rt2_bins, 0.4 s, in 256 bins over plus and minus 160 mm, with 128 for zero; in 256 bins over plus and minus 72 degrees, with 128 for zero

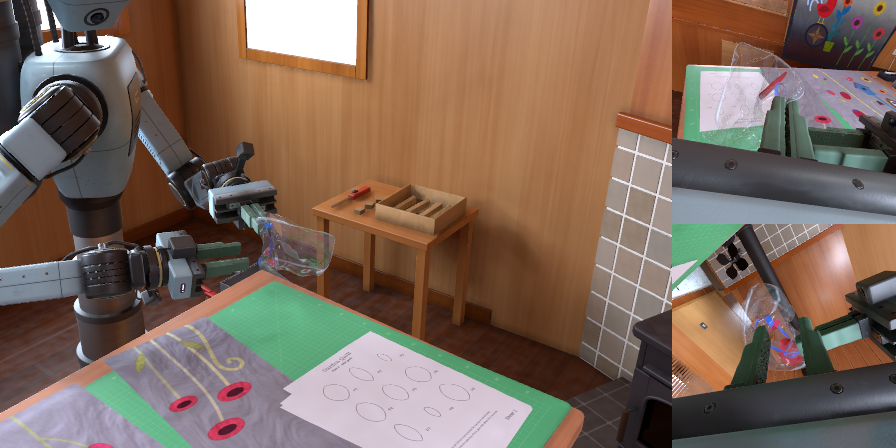R 291 -338 134, 94 34 -9, -31 92 25, 30. L 335 -313 176, 31 -95 -7, -95 -31 -1, 2. Camera 311 -1371 661, 13 90 -42, 99 -13 1

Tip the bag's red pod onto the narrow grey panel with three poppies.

0 124 130 129 117 124 129 144 130 128 128 125 138 129 250
